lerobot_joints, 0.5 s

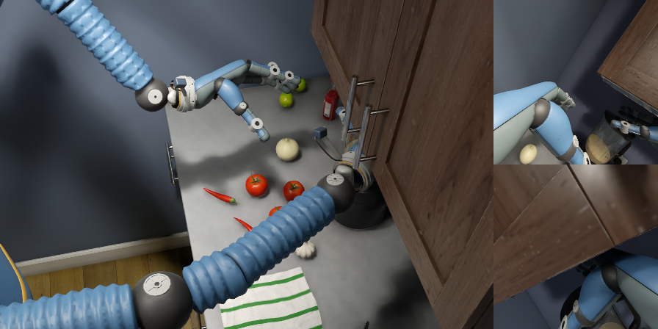R joints 92 16 79 37 -2 -11 -15, 1105 -70 1320, 38 86 -35, 92 -30 26, 154, tips 29 -12 198, 37 167 198, 7 168 200, -25 146 199. L joints 125 15 29 101 7 49 34, 914 83 1249, 65 -66 -38, -75 -65 -13, 154, tips 27 18 196, 37 -167 199, 7 -168 200, -22 -168 194. Torso joints 386. Camera 425 -872 2362, 24 57 -78, 92 -39 0
{"right_j1.pos": 92.3, "right_j2.pos": 16.3, "right_j3.pos": 79.0, "right_j4.pos": 36.6, "right_j5.pos": -1.8, "right_j6.pos": -10.9, "right_j7.pos": -14.6, "right_grip.pos": 100, "right_thumb_x.pos": 29.1, "right_thumb_y.pos": -12.1, "right_thumb_z.pos": 198.0, "right_index_x.pos": 37.1, "right_index_y.pos": 167.1, "right_index_z.pos": 198.5, "right_middle_x.pos": 7.0, "right_middle_y.pos": 167.9, "right_middle_z.pos": 199.6, "right_ring_x.pos": -25.2, "right_ring_y.pos": 145.7, "right_ring_z.pos": 198.9, "left_j1.pos": 125.2, "left_j2.pos": 14.8, "left_j3.pos": 28.9, "left_j4.pos": 100.6, "left_j5.pos": 6.8, "left_j6.pos": 48.6, "left_j7.pos": 34.4, "left_grip.pos": 100, "left_thumb_x.pos": 26.7, "left_thumb_y.pos": 17.9, "left_thumb_z.pos": 196.2, "left_index_x.pos": 36.7, "left_index_y.pos": -166.9, "left_index_z.pos": 198.5, "left_middle_x.pos": 7.0, "left_middle_y.pos": -167.7, "left_middle_z.pos": 199.7, "left_ring_x.pos": -21.9, "left_ring_y.pos": -168.5, "left_ring_z.pos": 193.9, "t1.pos": 385.8}

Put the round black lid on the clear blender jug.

{"right_j1.pos": 91.5, "right_j2.pos": 16.0, "right_j3.pos": 79.3, "right_j4.pos": 35.8, "right_j5.pos": -1.5, "right_j6.pos": -11.4, "right_j7.pos": -14.9, "right_grip.pos": 90, "right_thumb_x.pos": 27.5, "right_thumb_y.pos": -4.5, "right_thumb_z.pos": 199.9, "right_index_x.pos": 37.1, "right_index_y.pos": 167.0, "right_index_z.pos": 198.5, "right_middle_x.pos": 7.0, "right_middle_y.pos": 167.8, "right_middle_z.pos": 199.6, "right_ring_x.pos": -24.4, "right_ring_y.pos": 137.8, "right_ring_z.pos": 199.2, "left_j1.pos": 125.2, "left_j2.pos": 14.8, "left_j3.pos": 28.9, "left_j4.pos": 100.6, "left_j5.pos": 6.8, "left_j6.pos": 48.6, "left_j7.pos": 34.4, "left_grip.pos": 100, "left_thumb_x.pos": 26.8, "left_thumb_y.pos": 18.2, "left_thumb_z.pos": 196.4, "left_index_x.pos": 36.7, "left_index_y.pos": -166.5, "left_index_z.pos": 198.8, "left_middle_x.pos": 6.6, "left_middle_y.pos": -168.4, "left_middle_z.pos": 199.5, "left_ring_x.pos": -22.3, "left_ring_y.pos": -168.5, "left_ring_z.pos": 193.8, "t1.pos": 385.8}
